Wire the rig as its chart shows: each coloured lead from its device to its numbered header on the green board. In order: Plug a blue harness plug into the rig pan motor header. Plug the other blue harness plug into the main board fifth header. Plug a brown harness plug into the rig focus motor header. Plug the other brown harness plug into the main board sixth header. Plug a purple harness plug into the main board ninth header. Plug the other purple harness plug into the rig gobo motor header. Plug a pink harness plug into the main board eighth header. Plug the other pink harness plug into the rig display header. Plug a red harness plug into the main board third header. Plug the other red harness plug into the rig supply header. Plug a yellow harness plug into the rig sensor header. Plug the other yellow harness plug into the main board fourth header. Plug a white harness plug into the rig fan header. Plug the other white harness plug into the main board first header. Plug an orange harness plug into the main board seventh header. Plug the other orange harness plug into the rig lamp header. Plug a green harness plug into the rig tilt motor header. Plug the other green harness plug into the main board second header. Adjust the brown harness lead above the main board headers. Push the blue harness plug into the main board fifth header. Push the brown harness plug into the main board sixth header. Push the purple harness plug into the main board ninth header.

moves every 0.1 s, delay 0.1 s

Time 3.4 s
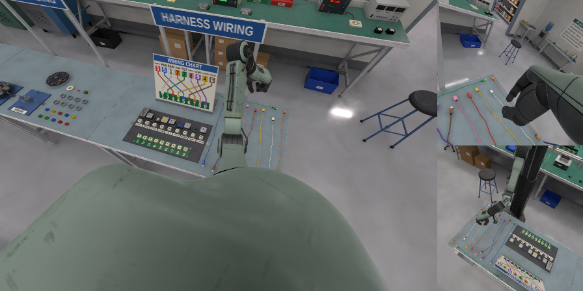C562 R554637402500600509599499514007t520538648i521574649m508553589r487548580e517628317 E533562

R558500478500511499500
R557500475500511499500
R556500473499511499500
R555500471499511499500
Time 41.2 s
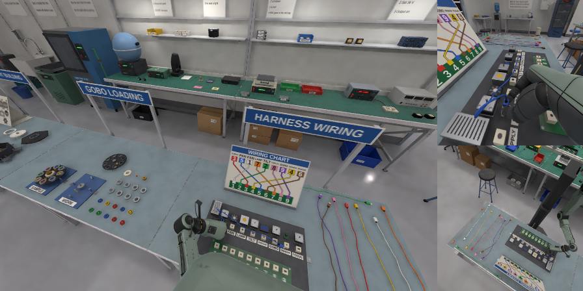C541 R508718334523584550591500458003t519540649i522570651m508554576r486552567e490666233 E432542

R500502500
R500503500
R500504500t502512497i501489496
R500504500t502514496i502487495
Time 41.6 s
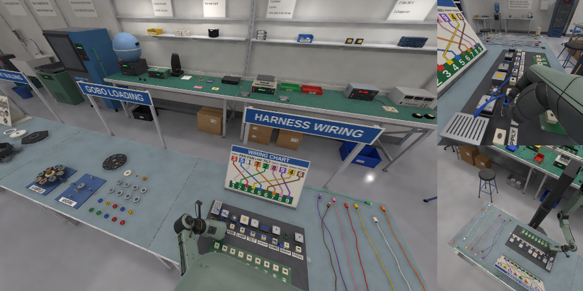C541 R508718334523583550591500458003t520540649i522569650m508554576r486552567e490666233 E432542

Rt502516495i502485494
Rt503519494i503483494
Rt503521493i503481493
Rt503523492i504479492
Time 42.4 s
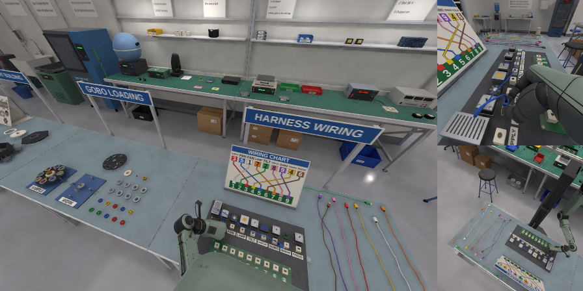C541 R508719335523583550591500458002t520540649i524568650m508554576r486552567e490666234 E432542

R502509501
R502513501
R501514501
R501511501
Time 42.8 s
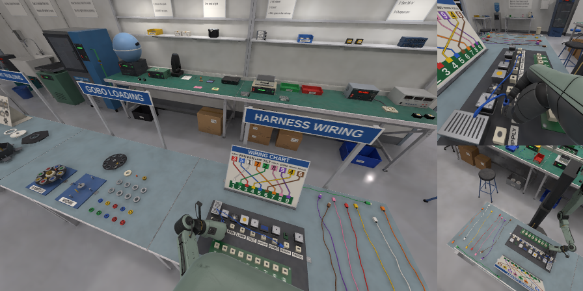C541 R508721335523583550591500458002t520540649i522568650m508554576r486552567e490666234 E432542

hold
R501508501
R501506501
R501503501
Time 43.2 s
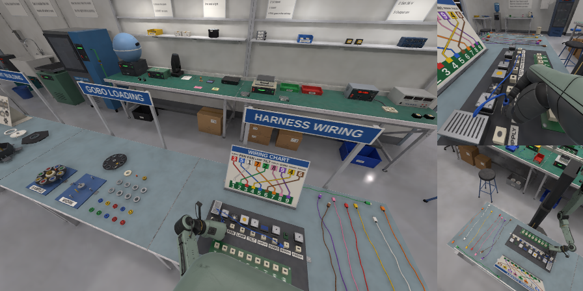C541 R508721335523583551591500458002t520540649i522568650m508554576r486552567e490666234 E432542

R501501500
R501501500
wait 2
Rt501515495i502486495
Rt501500500i500499500
Rt500499500i500501500
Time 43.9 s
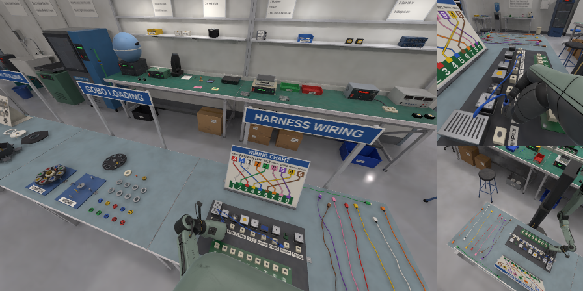C541 R508720334523583550591500458004t520539649i522569650m508554576r486552567e490666234 E432542

hold
Rt500500499i500501500
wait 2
Rt500501500
R499493497
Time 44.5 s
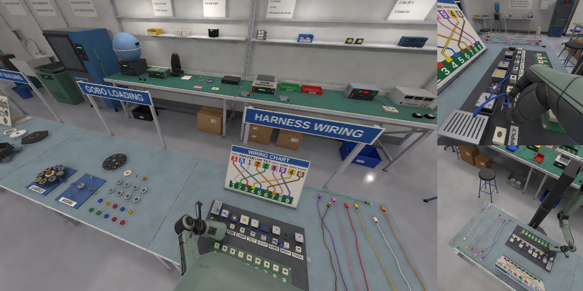C541 R509721334523584550591500458006t520537648i522571650m508554576r486552567e490666234 E432542

R496483492
R494469487
R493456484
R499454485497495501500t500501500i500501500m500498504r500498505
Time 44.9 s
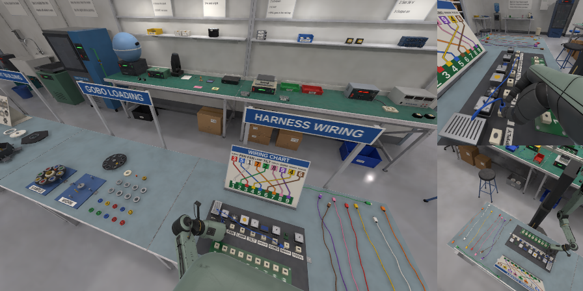C541 R507713331523584550591500458006t520538649i522571650m508554576r486552567e491666230 E432542

R510463490492487503500i500502500m500499505r500499506
R519474493488481503500t500501500m500499509r500499506
R523485496488478502500m500501506r500499507
R524493498488477500500i499500500m500500503
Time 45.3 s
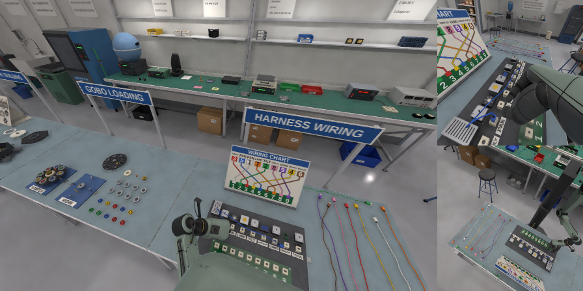C541 R510697326511589543597500474005t520539648i522572650m508552582r486550573e493666223 E432542

R523497498488476498500m500500503r500499504
R522497498490476496500m500500503r500499502
R523498498490476495500
R523499498490475493500m500500502r500500501
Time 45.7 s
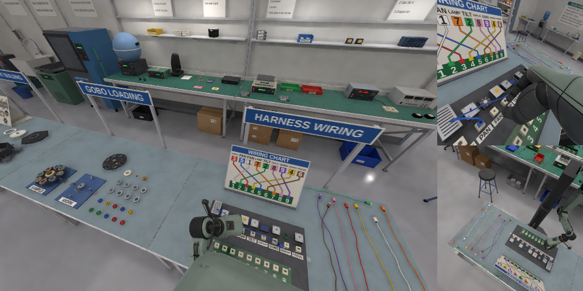C541 R520695324499596528599498511005t520539648i521573650m508553587r487548579e491665218 E432542

R522498498491475492500m500500502
R518499499494479493500
R512500499496485494500
R506500499498492496500
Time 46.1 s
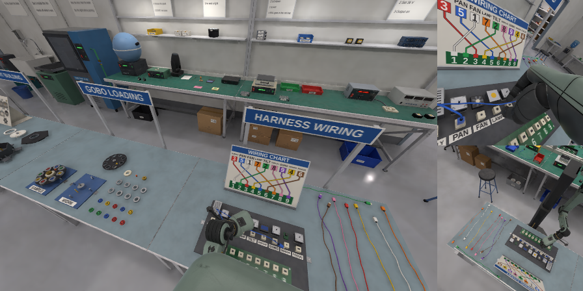C541 R529694323501599515588492546005t520539648i521573650m508553589r487548580e488665215 E432542

hold
R501500500500500499500
hold
hold
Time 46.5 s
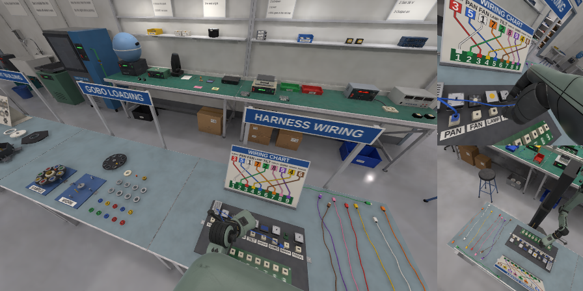C541 R531694322504599513584490553005t520539648i521573650m508553589r487548580e487665215 E432542

B494500500
B481500500
B467500500
B458500500
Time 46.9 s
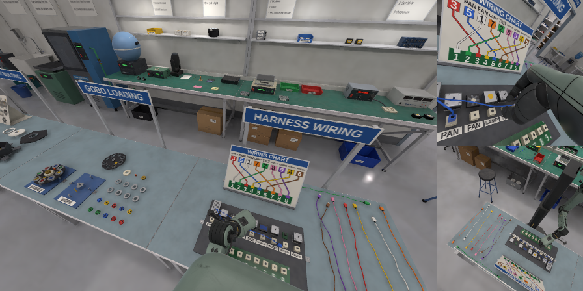C542 R532694322505599512584490553005t520539648i521573650m508553589r487548580e489665214 E432542

B457500499
B462500499
B473500500
B487500500
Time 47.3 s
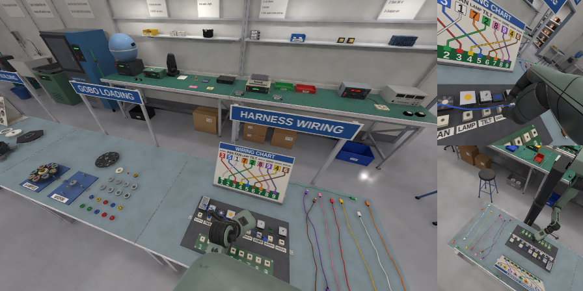C541 R530694323503599513584490553005t520539648i521573650m508553589r487548580e485665215 E432542

hold
hold
hold
hold
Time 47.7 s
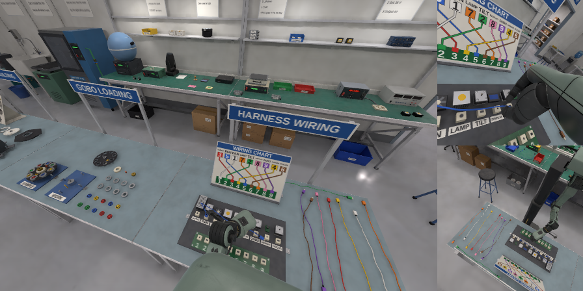C541 R531694322504599513584490553005t520539648i521573650m508553589r487548580e488665215 E432542

hold
hold
hold
R505501500498494497500
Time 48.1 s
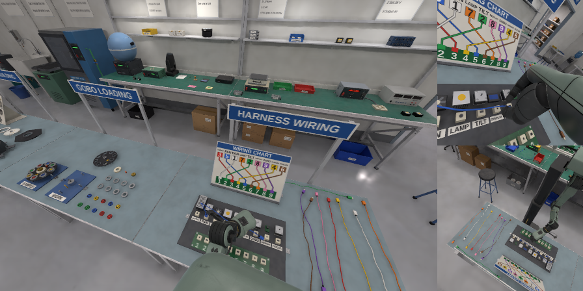C541 R531694322504599513584490553005t520539648i521573650m508553589r487548580e487665215 E432542

R511502499495486494500
R516504498493480490500
R519505497492477487500
R519505497492477486500
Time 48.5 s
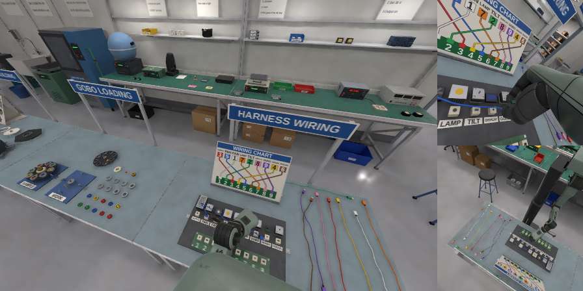C541 R535695322511599507572487568005t520539648i521573650m508553589r487548580e485665214 E432542

R519504497493477485500
R519505497493477484500
R519508496492478483500
R519511496492479483500
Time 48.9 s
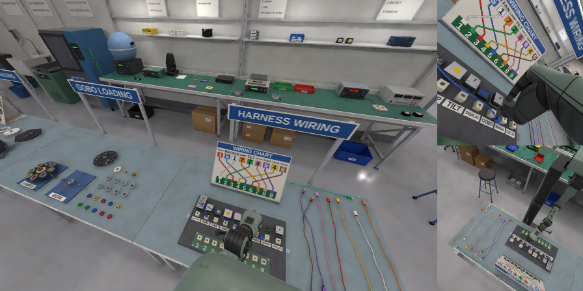C541 R545697320531595503540484590005t520539648i521573650m508553589r487548580e482664214 E432542

R519519496492479483500
R518531496491480483500
R513533497493487488500
R506528498497495495500
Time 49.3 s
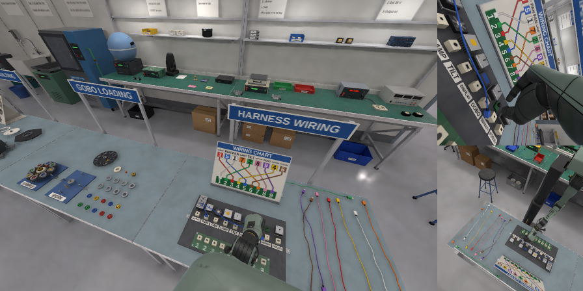C541 R554706319554584504506492599005t520539648i521573650m508553589r487548580e480664214 E432542

R501517500
R499507500
hold
hold
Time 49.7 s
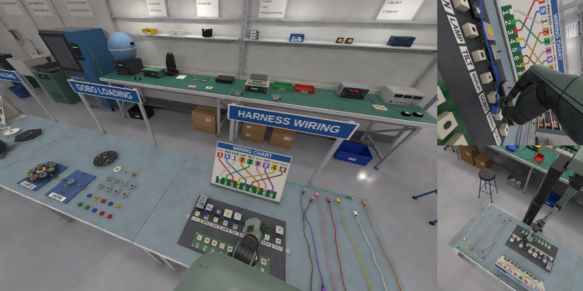C541 R556714318557582504501494600005t520539648i521573650m508553589r487548580e479664214 E432542

R509503498501499500500
R516507496
R515511496
R509515497
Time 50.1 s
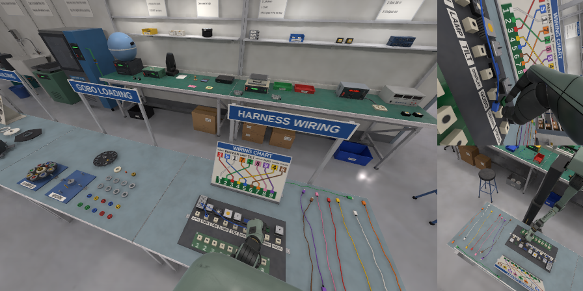C541 R559715317557582505501493600005t520539648i521573650m508553589r487548580e479664215 E432542

R504514498
R500511499
R498506497
R497502495
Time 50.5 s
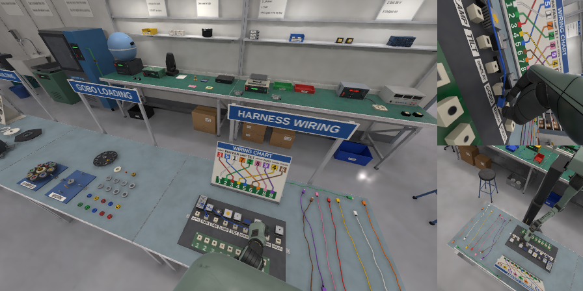C541 R562721317557582505501493600005t520539648i521573650m508553589r487548580e479664217 E432542

R497500494
R497500494
R496500493
R496501493500500500500
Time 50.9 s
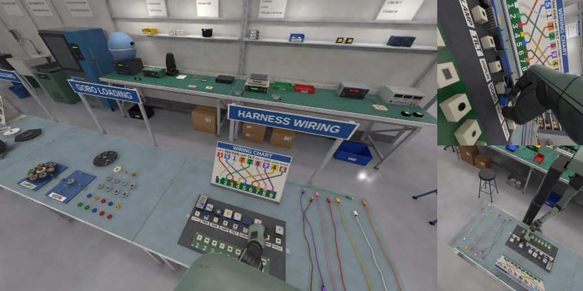C541 R561721315557582505501493600007t520539648i520577651m508553589r487548580e477664215 E432542

Ri501492498
Ri502489497
Ri500498499
Ri500502500
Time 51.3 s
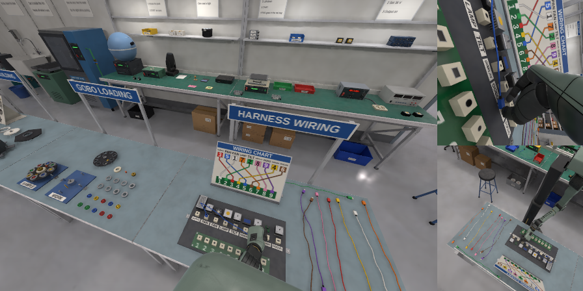C541 R560722313558582505501493600004t520539648i521571650m508553589r487548580e476664214 E432542

Rt500501500
Ri500502501
R499492500500501500500t500496500i499505501
R499480502500502501500
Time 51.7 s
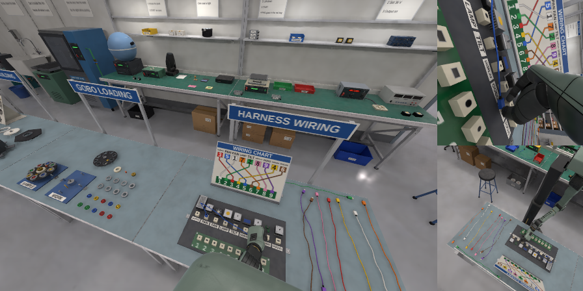C541 R560722313557582505501493600005t520539649i521573650m508553589r487548580e476664214 E432542

R497473504499506502500
R495474506498511503500
R493477506498515503500
R492481505498517503500
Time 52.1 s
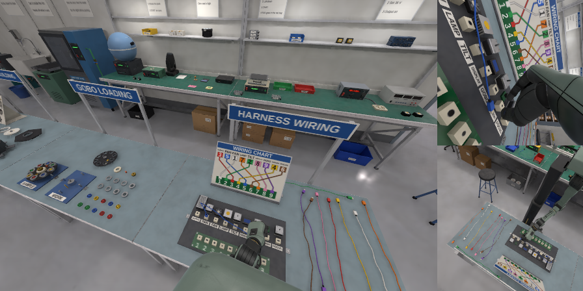C541 R558712314555583499510494599011t520535649i521577650m508553590r487548580e478664214 E432542

R492485506499519502500
R493494506501521500500
R493502506502520498500
R495512503501513499500
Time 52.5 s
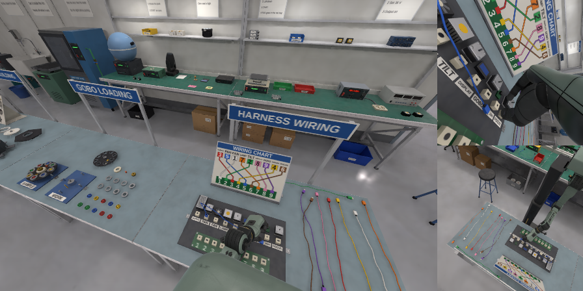C541 R555706316550585483538495592011t520535649i521577650m508553590r487548580e485665217 E432542

R498518501501505500500
R499514500
hold
R500501500
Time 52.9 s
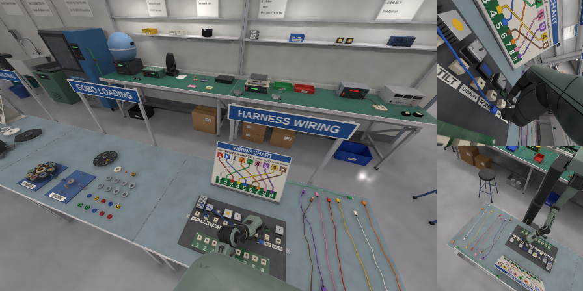C541 R553712316549585479549494587011t520535649i521577650m508553590r487548580e487665219 E432542

hold
hold
hold
R502504499498500495500
R504509498495500491500
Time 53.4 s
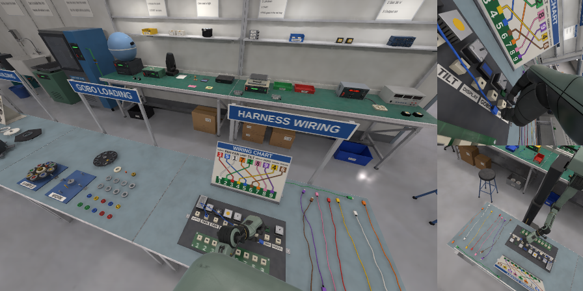C541 R553712316549585479549494587011t520535649i521577650m508553590r487548580e487665219 E432542

R508517496494500489500
R511523495494500488500
R509522496495500489500
R505518498496500491500
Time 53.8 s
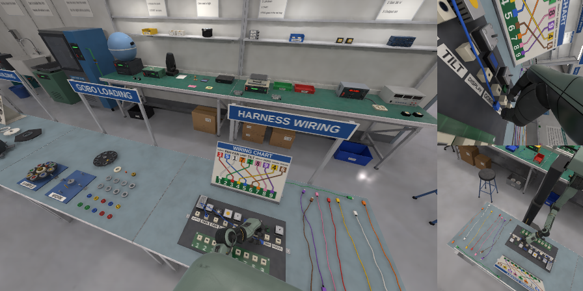C541 R557718315561574472548493588011t520535649i521577650m508553590r487548580e488665220 E432542

R502515499497500495500
R500512500499500498500
R501509498i500502500
hold
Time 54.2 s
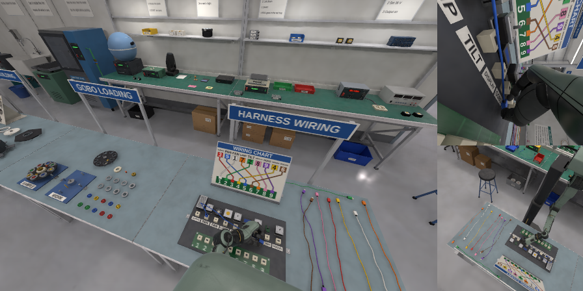C541 R559725314568566469547493588010t520535649i521576650m508553590r487548580e489666222 E432542

Ri500503500
hold
Rt501501500i500501500
Rt501504501i500498501
hold
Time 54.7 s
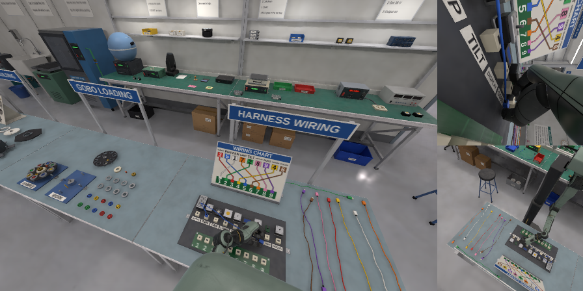C541 R559725314568567469547493588010t519536648i521576650m508553590r487548580e489666222 E432542

Rt501505500i500497500
Rt501507500i500494500
hold
Rt501501500i500499500
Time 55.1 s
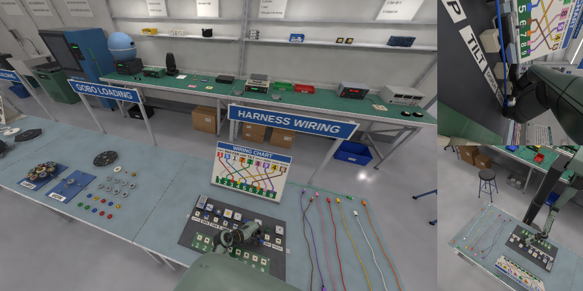C541 R559725314568567469547493588004t519540649i521574650m508553589r487548580e489666222 E432542

Rt501507498i501494498m500500499r500500499
Rt502512496i502489496m500499496r500500496
Rt503516494i503484494
Rt502515495m500500496r500500496
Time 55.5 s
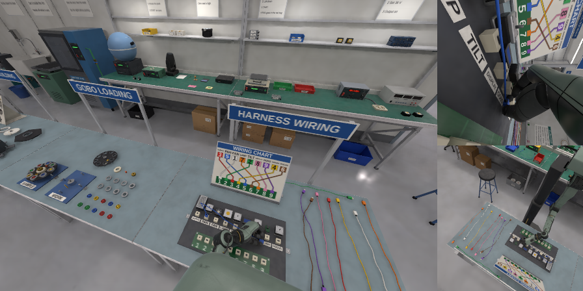C541 R559725314568567469547493588002t519542649i521572650m508553588r487548578e489666222 E432542

Rt502516495i502484495m500500496r500500497
Rm500500496r500500497
Rm500500496r500501497
hold
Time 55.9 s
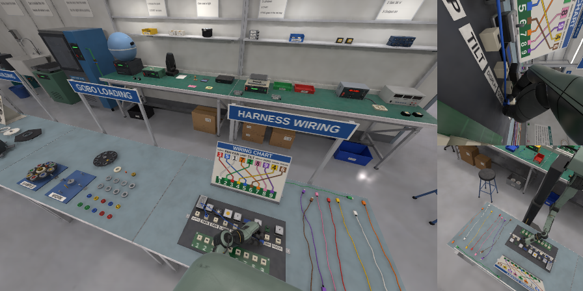C541 R559725314568567469547493588000t518543649i521572650m508552583r487548574e489666222 E432542

Rm500500496r500501497
hold
Rm500500497r500501497
Rm500501498
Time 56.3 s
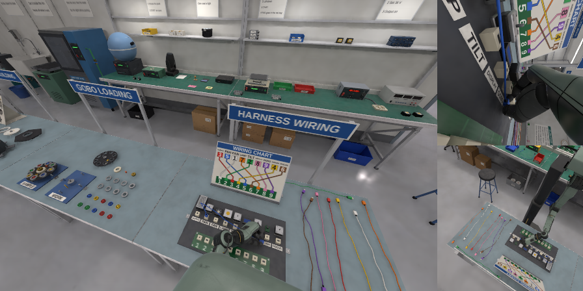C541 R559725314568567469547493588000t518543649i521572650m509553578r487550570e489666222 E432542

hold
Rr500501499
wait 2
R500488500
R499474499503502501500
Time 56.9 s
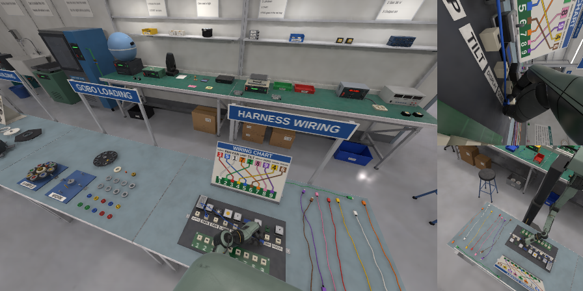C541 R559725314568567469547493588001t518543649i521572650m509554576r486551568e489666222 E432542

R497462495513506503500
R496458490522511505500
R495463486527514507500
R494470485529516509500
